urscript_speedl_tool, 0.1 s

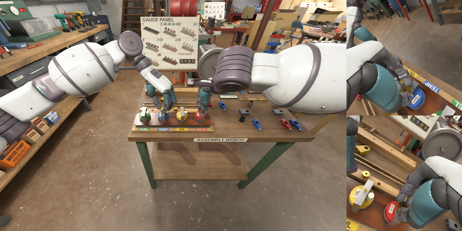R 127 345 425, -1 100 5, 5 -5 100, 10, tips 20 42 153, 33 72 154, 9 73 154. L -47 347 426, 6 100 -1, -89 6 44, 11, tips 21 -42 153, 34 -73 154, 9 -74 154. Base. Head 0 43. Camera 450, 0 68 73, 100 0 0

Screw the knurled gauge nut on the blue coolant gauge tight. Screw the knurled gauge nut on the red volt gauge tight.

speedl(in_tool([0.002, -0.002, -0.005, -0.02, -0.08, 1.10]), a=5) # right
rq_move(255) # right
set_thumb([-0.010, -0.040, 0.010]) # right
set_index([0.008, 0.032, 0.007]) # right
set_middle([0.009, 0.015, 0.009]) # right
speedl(in_tool([0.000, 0.000, 0.000, 0.05, 0.04, 1.08]), a=5) # left
rq_move(255) # left
set_thumb([-0.015, 0.041, 0.010]) # left
set_index([0.005, -0.025, 0.005]) # left
set_middle([0.000, -0.020, 0.005]) # left
set_base([0.000, 0.000, 0.00])
set_head([0.00, 0.00])
